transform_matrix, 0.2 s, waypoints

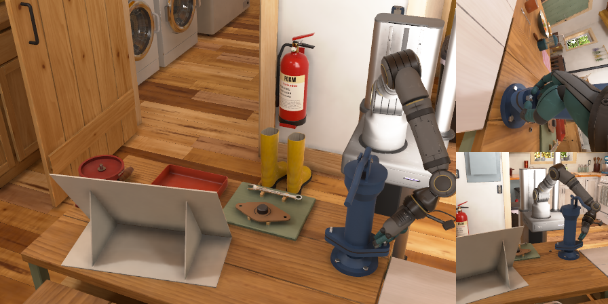R 508 89 77, -15 -35 -92, 84 -54 7, 10, tips 14 23 90, 15 55 91, 5 36 60. Base. Camera 1649 198 1035, -77 -36 -53, -41 91 -2
matrix: 0.529 0.836 -0.146 0.508 0.763 -0.543 -0.351 0.089 -0.373 0.074 -0.925 0.077; gripper: 0.010; thumb: 0.014 0.023 0.090; index: 0.015 0.055 0.091; middle: 0.005 0.036 0.060
base: 0.000 0.000 0.000

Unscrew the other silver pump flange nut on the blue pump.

matrix: 0.831 0.405 -0.381 0.503 0.288 -0.900 -0.329 0.090 -0.476 0.164 -0.864 0.076; gripper: 0.004; thumb: 0.014 0.026 0.091; index: 0.015 0.050 0.091; middle: 0.005 0.036 0.063
base: 0.000 0.000 -0.001
